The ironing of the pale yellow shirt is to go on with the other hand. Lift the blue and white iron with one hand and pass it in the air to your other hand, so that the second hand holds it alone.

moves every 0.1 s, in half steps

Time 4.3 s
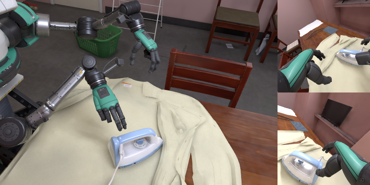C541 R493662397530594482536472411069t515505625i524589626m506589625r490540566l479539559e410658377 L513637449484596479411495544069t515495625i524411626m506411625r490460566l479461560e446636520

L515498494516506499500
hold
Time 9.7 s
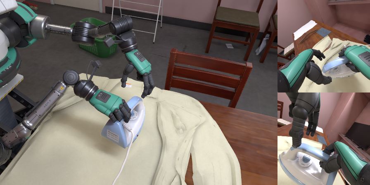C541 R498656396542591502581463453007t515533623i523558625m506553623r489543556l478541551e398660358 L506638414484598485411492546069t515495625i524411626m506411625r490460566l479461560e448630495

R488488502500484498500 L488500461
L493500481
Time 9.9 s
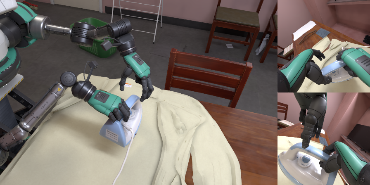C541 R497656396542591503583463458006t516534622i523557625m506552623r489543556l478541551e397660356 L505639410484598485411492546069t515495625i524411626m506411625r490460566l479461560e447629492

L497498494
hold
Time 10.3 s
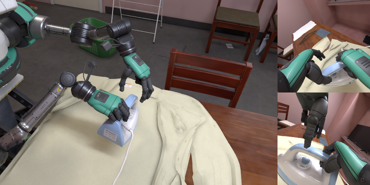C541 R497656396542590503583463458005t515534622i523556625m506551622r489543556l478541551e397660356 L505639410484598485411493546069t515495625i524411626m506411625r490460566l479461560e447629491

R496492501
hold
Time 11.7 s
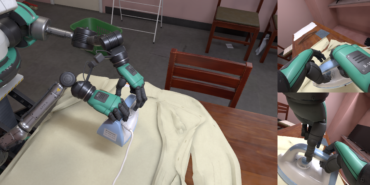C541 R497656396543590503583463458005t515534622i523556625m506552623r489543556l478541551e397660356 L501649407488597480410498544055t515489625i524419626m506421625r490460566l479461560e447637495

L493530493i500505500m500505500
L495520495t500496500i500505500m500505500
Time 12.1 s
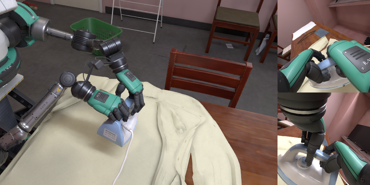C541 R497656396542591503583463458005t515534622i523556625m506552623r489543556l478541551e397660356 L500653405488597480410498544043t515485625i524426626m506427625r490460566l479461560e447640495

Lt500495500i500506500m500505500
L498498500t500495500i500506500m500505500
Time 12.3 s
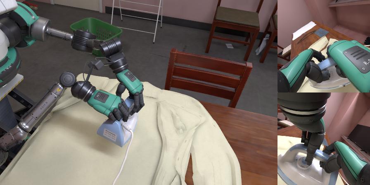C541 R497656396542591503583463458005t515534622i523556625m506552623r489543556l478541551e397660356 L500653406488597480410498544037t515482625i524430626m506431625r490460566l479461560e447640495

Lt500495500i500506500m500505500
Lt500494500i500506500m500505500
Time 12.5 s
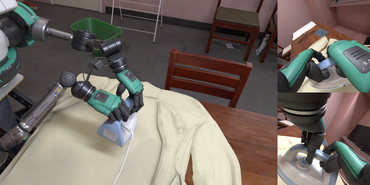C541 R497656396542591503583463458005t515534622i523556625m506552623r489543556l478541551e397660356 L500653405488597480410498544030t515479625i524434626m506434625r490460566l479461560e447640495

Lt500494500i500506500m500505500
Lt500494500i500506500m500505500
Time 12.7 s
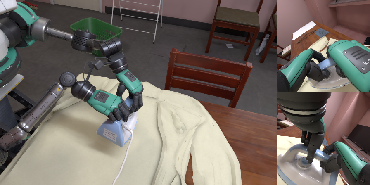C541 R497656396542590503583463458005t515534622i523556625m506552623r489543556l478541551e397660356 L500653405488597480410498544023t515475625i524437626m506437625r490460566l479461560e447640495

Lt500494500i500506500m500505500
Lt500499500i500501500m500505500
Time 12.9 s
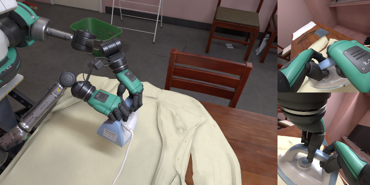C541 R497656396542590503583463458005t515534622i523556625m506552623r489543556l478541551e397660356 L500653405488597480410498544020t515474625i524438627m506440626r490460566l479461560e447640495

Li500500499m500505500
Lt500499499m500505500
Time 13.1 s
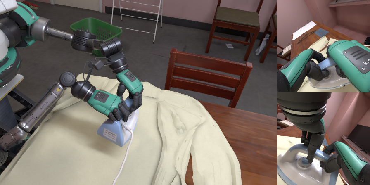C541 R497656396542591503583463458005t515534622i523556625m506552623r489543556l478541551e397660356 L500653405488597480410498544019t515475625i524438626m506443626r490460566l479461560e447640495

Lm500505499
Lm500503500
R498498502t501509497i499492497m500499500 Lt501487497i499506498m500504497r500500499l500500499
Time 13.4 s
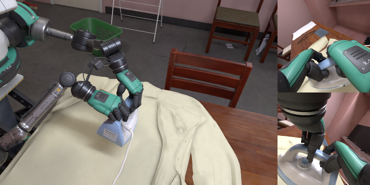C541 R497656396542591503583463458005t515534622i523556625m506552623r489543556l478541551e397660356 L500653405488597480410498544018t515474624i524437626m506445626r490460566l479461560e447640495

Rt501500500i500499500m500500501 Lt502478494i498511497m500508495r500500497l501500497
Rt500499500i500501500m500501500 Lt502472491i498514496m499511494
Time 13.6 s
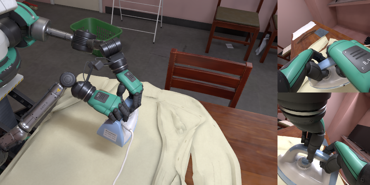C541 R497656396543590503582462458007t514532623i523557625m506552623r489543556l478541551e396660356 L500653406488597481410498544014t515471624i524439625m506446625r490460564l479461558e447640495

Rt500499500i500501500m500502500 Li498513495r500500497l501499497
Rt501500500i500501500m500503500 Lt503476492i498514495r500500497
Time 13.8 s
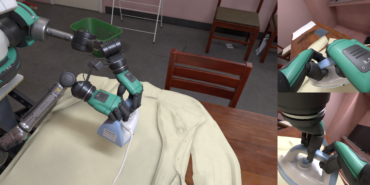C541 R497656396543590504582462458011t514530623i523559625m506553623r489543556l478541551e397660356 L500654405488597481410498544011t515469624i524440625m505448624r490460562l479460556e447640495

Rt501499500i500502500m500503500 Ll500500498
Rt501491501i500511500m500514501r500499502l500500503 Lr500499497l500500498
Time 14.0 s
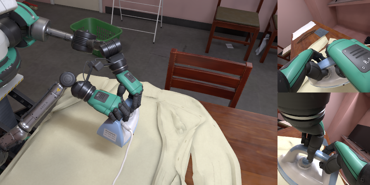C541 R497656396543590504583463458013t515530623i523560625m506555623r489543556l478541551e397660356 L500654405488597481410498544010t515470624i524440625m505449624r490460560l479460555e447640495

Rt500482501i500519499m500520501r500498506l500499503
Rt500479501i500520500m500522501r500500505l501498506 Lm500507496r500499497l500499498
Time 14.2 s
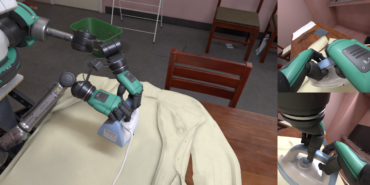C541 R497656396543590504583463458032t515521624i523570625m506567624r489542559l478541553e397660356 L500654405488597481410498544011t515470624i524440625m505449624r490458559l479460554e447640495

Rt500487500m500516501r500500502l500499503
Rt500496500r500500503l500500502
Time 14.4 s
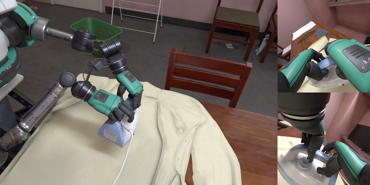C541 R497656396543590504583463458056t515510624i523581625m506579625r490542562l478540556e397660356 L500654405488597481410498544011t515470624i524440625m505449624r490458557l478459553e447640495

Rt500501500l500500502 Lt503475491i497513495r500499498l500499498
R498498500
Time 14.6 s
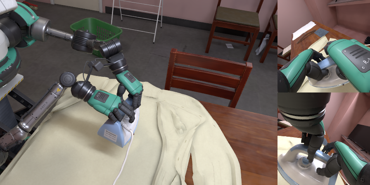C541 R497656396542590504583463458058t515510624i523582625m506582625r490541563l478540557e397660356 L500654405488597481410498544011t515470624i524440625m505449624r490458557l478459552e447640495

Rr500500503
Rr501499503l501500501
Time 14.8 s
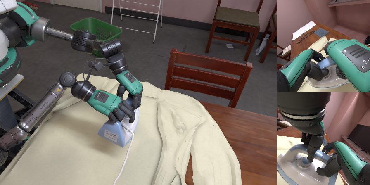C541 R497656396542590504583463458057t515510624i523582625m506583625r490541564l478540558e397660356 L500654405488598481410498544011t515470624i523440625m505449624r490457556l478458551e447640495

Rl501500501
Rr501499503
Rr500499502l500499501
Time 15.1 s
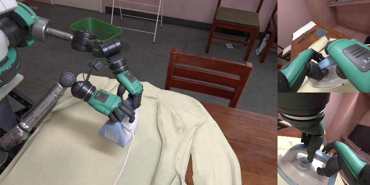C541 R497656396542590504583463458057t515510624i523582625m506583625r491540567l479540559e397660356 L500654405489598481410498544011t515470624i523440625m505449624r490457556l478458551e447640495

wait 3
Lt501476491m500506497
hold
Rr499500500
hold
R496496501t500498500i500503500m500503500
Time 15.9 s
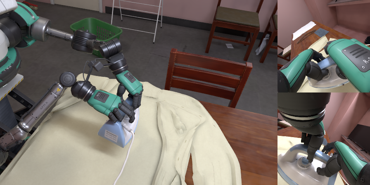C541 R497656396542591504583463458057t515510624i523582625m506583625r490540567l478539560e397660356 L500654405489598481410498544011t515470624i523440625m505449624r490457556l478458551e447640495

R487484496t500494500i500507500m500507500 Lt501478492i498513495m500505497
R476466488 Lt501479493m500504498
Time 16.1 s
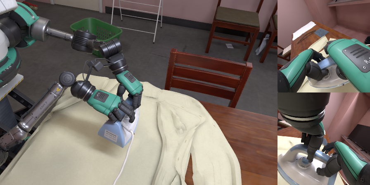C541 R497655396542591504583463458063t515508624i523586625m506586625r490540567l478539560e396660356 L500654405489598481410498544011t515470624i523440625m505449624r490457556l478458551e447640495

R461444472r500500499 L498492502i498512496
R451434457e480476461 Lt501480494
